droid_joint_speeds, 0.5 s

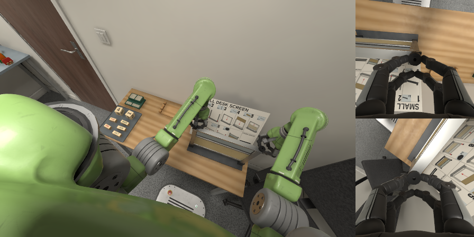R joints 10 -27 95 40 52 -137 2, 472 -269 1036, 0 0 -100, 78 63 0, 20, tips 18 -19 146, 18 17 146, -18 4 142, -18 -7 143. L joints -17 -19 80 52 60 -148 -8, 469 79 1036, 0 0 -100, -8 100 0, 20, tips 19 18 147, 18 -18 147, -18 -6 143, -18 7 143. Torso joints 826. Base. Camera 97 26 1659, 49 21 -85, 40 -92 0

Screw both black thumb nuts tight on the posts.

[0.03, -0.18, 0.04, 0.19, 0.05, -0.06, 2.13, 0.96, 0.001, -0.002, 0.001, 0.000, 0.002, 0.001, 0.000, 0.000, 0.000, 0.000, 0.000, 0.000, -0.09, -0.05, 0.05, 0.01, 0.00, 0.00, -2.12, 0.96, 0.000, 0.000, 0.000, 0.000, 0.000, 0.000, 0.000, 0.000, 0.000, 0.000, 0.000, 0.000, -0.004, 0.000, 0.000, 0.000]
